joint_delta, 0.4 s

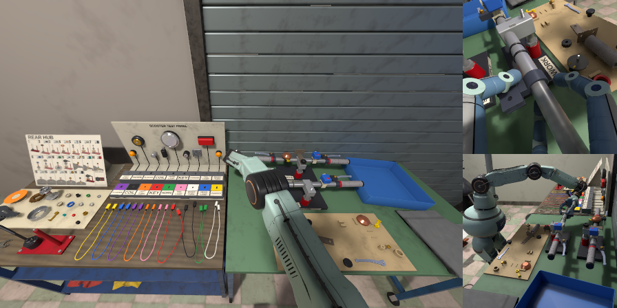R joints -16 69 45 -48 104 -91, 556 -21 116, -33 -83 -45, -57 56 -60, 46, tips 0 -36 146, 23 16 147, -25 14 147. Torso joints 279. Base. Camera 58 207 740, 77 -2 -64, -3 -100 0

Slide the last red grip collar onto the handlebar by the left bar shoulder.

R487527427498540473501t500504501i504501500m498502499 B500500500
